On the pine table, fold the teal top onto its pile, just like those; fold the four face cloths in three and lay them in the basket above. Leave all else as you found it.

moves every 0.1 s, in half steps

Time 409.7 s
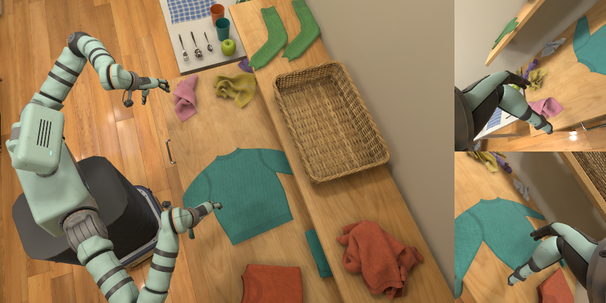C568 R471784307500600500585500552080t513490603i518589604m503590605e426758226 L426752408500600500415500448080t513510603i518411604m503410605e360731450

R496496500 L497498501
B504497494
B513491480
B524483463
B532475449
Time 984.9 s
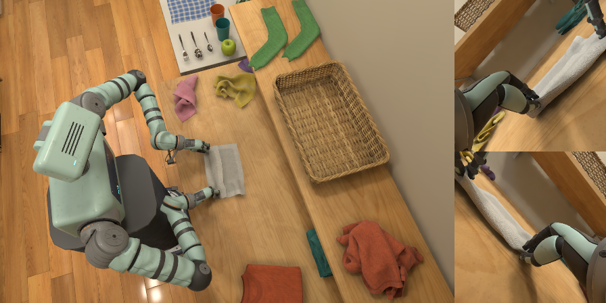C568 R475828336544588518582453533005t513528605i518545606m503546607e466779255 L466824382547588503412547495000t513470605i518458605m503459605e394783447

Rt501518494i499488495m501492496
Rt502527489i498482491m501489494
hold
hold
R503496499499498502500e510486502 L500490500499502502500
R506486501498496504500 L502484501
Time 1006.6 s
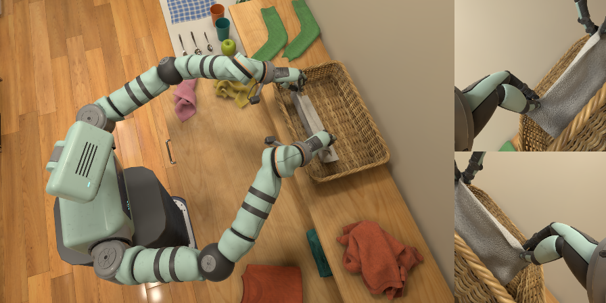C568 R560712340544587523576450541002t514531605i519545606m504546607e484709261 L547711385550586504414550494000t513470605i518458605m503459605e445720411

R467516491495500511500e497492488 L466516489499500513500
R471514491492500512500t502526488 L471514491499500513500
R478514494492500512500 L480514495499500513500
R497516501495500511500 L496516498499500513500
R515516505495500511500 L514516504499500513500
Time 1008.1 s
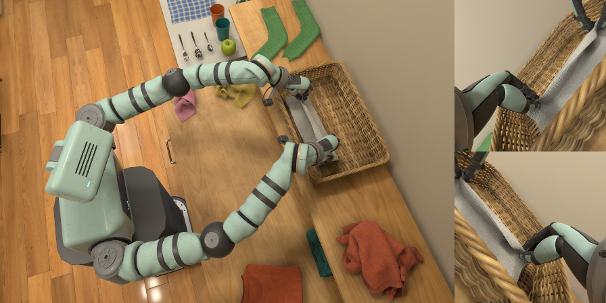C568 R567727342528595515583469545002t514530605i519545606m504545606e484713275 L554727387531595501405531493000t513470605i518458605m503459605e451720399

R508514502 L508514502
R505512503 L505512503
R502506501
L496500500
hold
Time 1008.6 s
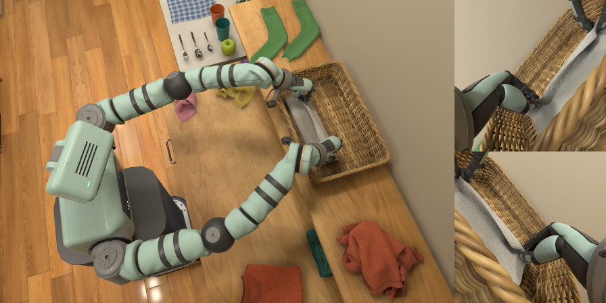C568 R570730343528595515583469545002t514530605i519545606m504545606e484715278 L556730388531595501405531493000t513470605i518458605m503459605e452721397

hold
hold
hold
R493498497
hold
hold
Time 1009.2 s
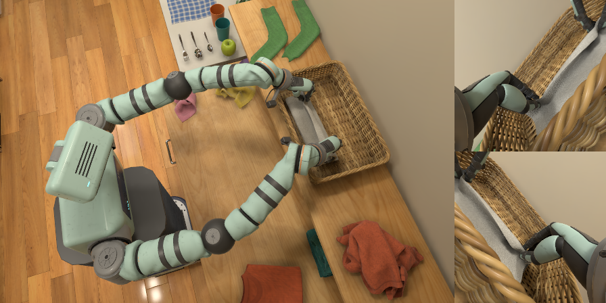C568 R569730343528595515583469545002t514530605i519545606m504545606e485715277 L556730388531595502405531493000t513470605i518458605m503459605e452721397

hold
Ri497482492
Rt500517493i498490496m500496497 Lt502483493i498510495m500501498
Rt499499498i499506499m500509499 L496498498t500501498i500492500m500487500
Rt499487499i499519500m500516499 Lt500513500i500481501m500482501
Rt499484500i499519499m500516499 Lt501516500i501479499m501484500
Rt499485500i500514499m500511499 Lt500514500m501487500
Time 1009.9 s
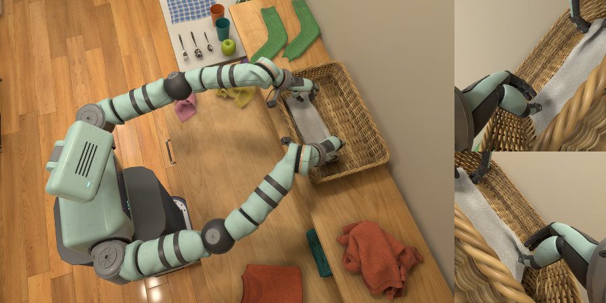C568 R569730343528595515583469545020t513524604i518556606m504557605e485715277 L556730388531595502405531493017t512476604i518446606m503445606e452721397

Rt499493500i500505499m500505500 Lt500506500i500494499
Rt500498500i500501500m500501500 Lm500497500
Ri500499500
Rt500501500
hold
R496498498 L496498500
hold
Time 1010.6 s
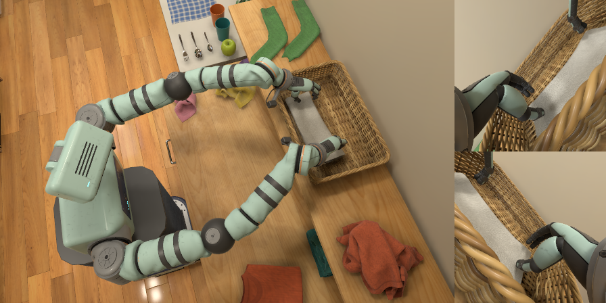C568 R569730343528595515583469545036t513515604i518564605m504564605e485715278 L556730388531595502405531493036t513485604i518436605m504437605e452721397

R496498498 L496498498
R496500500 L496498498
R497500501 L496500500
L496500500
R496498498 L497500501
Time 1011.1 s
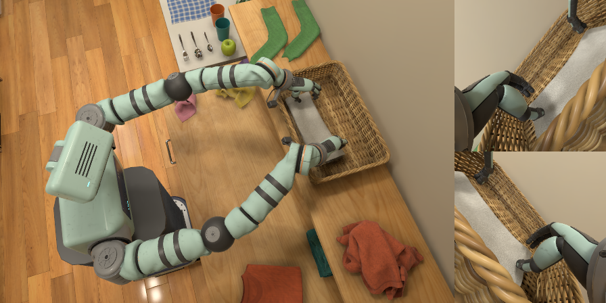C568 R570730343528595515583469545036t513515604i518564605m504564605e484715279 L557730388531595502405531493036t513485604i518436605m504437605e452721396

R496498498
L496498498
R496498500 L496500498
hold
R496498498
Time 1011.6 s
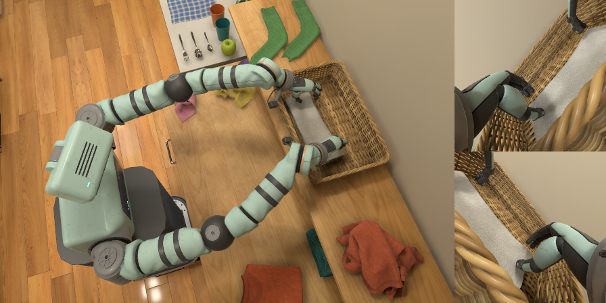C568 R570731343528595515583469545036t513515604i518564605m504564605e484716280 L557731388531595502405531493036t513485604i518436605m504437605e452721395

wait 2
R495498497
hold
R495496497 L494496499501500498500
R493482497502500496500 L494484499501500494500
R492468498504500491500 L492470498501500489500
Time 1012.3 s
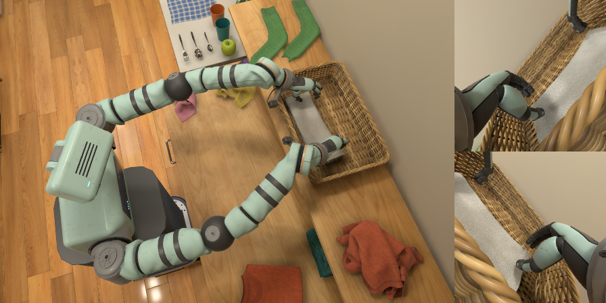C568 R571729343529595515583468545036t513515604i518564605m504564605e484715279 L557730389533594502406533493036t513485604i518436605m504437605e452721396

R490460498506500487500 L490460498501500487500
R490456498508500488500 L490456498501500487500
R491452496507500490500 L490452498501500487500
R490450493504500491500 L489448499501500489500
R488448492504500491500 L486448502500500491500
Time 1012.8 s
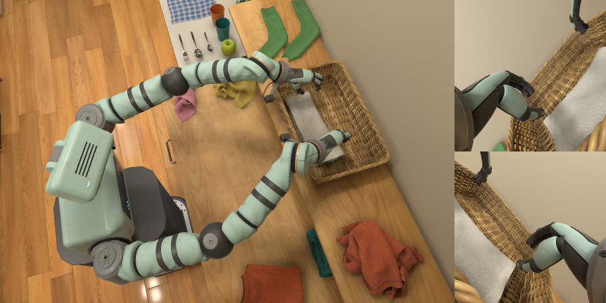C568 R570716342539590520579456543036t513515604i518564605m504564605e484711274 L556716388544590503410544493036t513485604i518436605m504437605e450718400

R486446491505500494500 L481448502502500492500
R483448490 L479448502
R481450489501500498500 L478450501499500497500
R479454488 L476454500500500500500
R479458488499500502500e489476506 L476458500499500502500
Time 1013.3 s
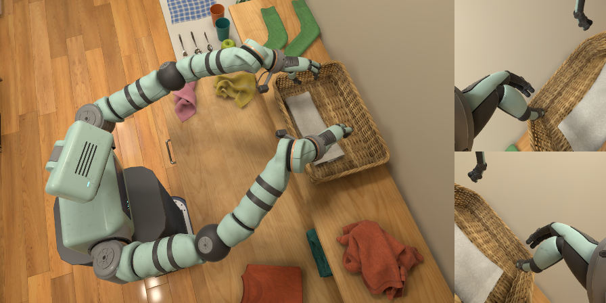C568 R566703340541589522578454542036t513515604i518564605m504564605e482706272 L551703389546589503412546493036t513485604i518436605m504437605e448713401

R479462488498500504500 L477464498500500504500
R480468491497500503500 L478468499500500504500
R487480494 L486480498
R493492497499500502500 L492492498
hold
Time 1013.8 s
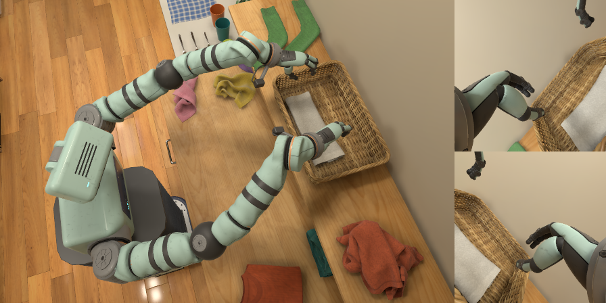C568 R563698338539590521579456543036t513515604i518564605m504564605e480701273 L548698389544590503411544493036t513485604i518436605m504437605e447709399

hold
hold
hold
R495496496
R497498492500502500500 B500500502
R498498486 B500500505
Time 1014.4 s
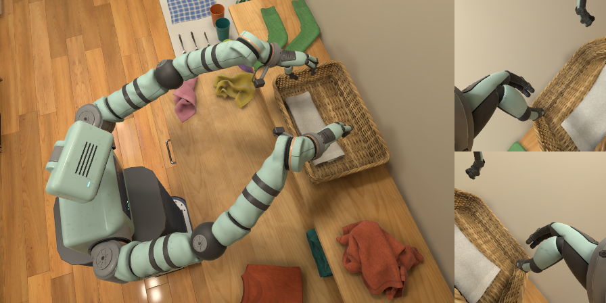C568 R563698338539590520579456543036t513515604i518564605m504564605e480701273 L548698389544590503411544493036t513485604i518436605m504437605e447709400

R498498481500502500500 B500500507
R498498475500504500500 B500500509
R499498469500506500500 B500500511
R501496465500506500500 B500500514
R500496461500506500500 B499500516
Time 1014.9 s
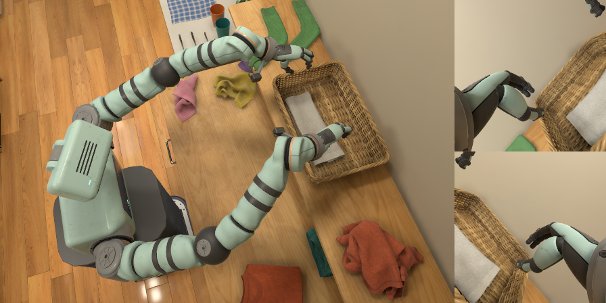C568 R563698338539590520579456542036t513515604i518564605m504564605e483702270 L545698396544590505411544490036t513485604i518436605m504437605e443709402

R500498456500506500500 B499500517
R501498450500508500500 B500500518
R504498449500508500500 B500500520
R505498447500508500500 B499500521
R504496444500510500500 B499500522
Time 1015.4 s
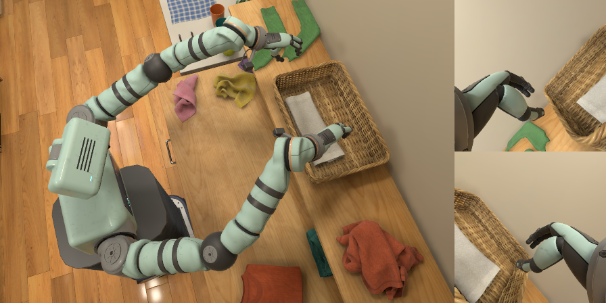C568 R563698338539590521579456542036t513515604i518564605m504564605e486702266 L539698407543590508412544483036t513485604i518436605m504437605e437709406

R503496442500510500500e498500462 B500500523
R503496440500510500500e496498461 B500500523
R505496441500508500500 B500500523
R504498443500508500500 B499500523
R504498444500510500500 B499500523
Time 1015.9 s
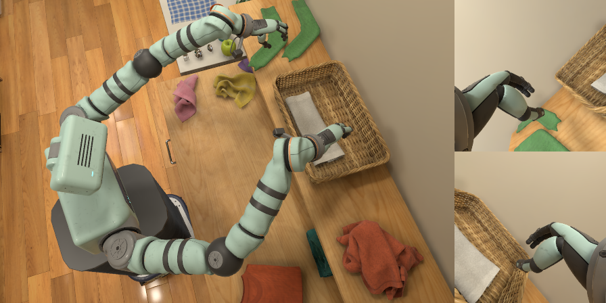C568 R563698337539590521579456542036t513515604i518564605m504564605e490702263 L530698421543590512414544475036t513485604i518436605m504437605e428709411

R502496444500510500500 B500500522
R501496445498508499500 B500500521
R504498449497508501500 B499500520
R504496453499508502500 B499500519
R500494456500508500500 B500500518
